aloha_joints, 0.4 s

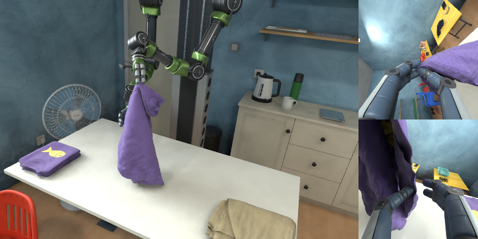R joints -12 -9 86 73 -38 3, 578 -51 240, 95 17 -25, 23 -94 24, 18, tips 0 -18 145, 12 17 146, -12 17 147. L joints -37 19 103 -34 -107 58, 618 55 475, 78 56 -28, -23 -16 -96, 0, tips 0 6 145, 12 -3 148, -12 -4 146. Torso joints 838. Base. Camera 1487 611 798, -83 -36 -42, -42 90 7
[-0.638, 0.334, 1.791, -0.591, -1.869, 1.009, 0.00, 0.000, 0.006, 0.145, 0.012, -0.003, 0.148, -0.012, -0.004, 0.146, -0.217, -0.151, 1.503, 1.283, -0.668, 0.058, 0.14, 0.000, -0.018, 0.145, 0.012, 0.017, 0.146, -0.012, 0.017, 0.147, 0.838, 0.000, 0.000, 0.000]

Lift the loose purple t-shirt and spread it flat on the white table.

[-0.639, 0.333, 1.793, -0.592, -1.870, 1.009, 0.00, 0.000, -0.021, 0.129, 0.012, 0.020, 0.134, -0.012, 0.016, 0.135, -0.076, -0.076, 1.445, 1.284, -1.035, 0.021, 0.02, 0.000, -0.010, 0.145, 0.012, 0.011, 0.146, -0.012, 0.009, 0.147, 0.838, 0.000, 0.000, 0.000]
